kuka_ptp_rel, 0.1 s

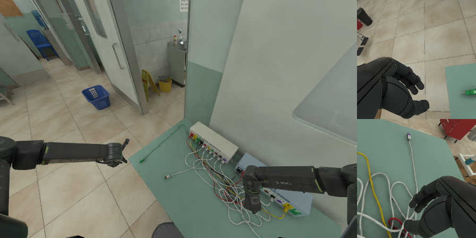R joints 63 61 -123 103 -106 64 48, 261 -359 92, 20 -12 -97, -98 -10 -19, 19, tips 12 23 104, 20 56 106, 6 55 105, -8 34 55, -18 33 50. L joints 82 57 -128 109 -136 64 -26, 432 311 172, 9 -29 -95, -25 -93 26, 17, tips 13 -24 105, 20 -54 105, 5 -54 105, -8 -33 56, -18 -33 50. Torso joints 921. Base. Camera 135 0 813, 70 0 -71, 1 -100 0

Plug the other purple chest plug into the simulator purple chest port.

R: PTP_REL {A1 -1.46, A2 2.81, A3 -0.26, A4 0.05, A5 1.05, A6 -1.91, A7 -0.16}
R: GRIP(19.1)
L: GRIP(16.7)
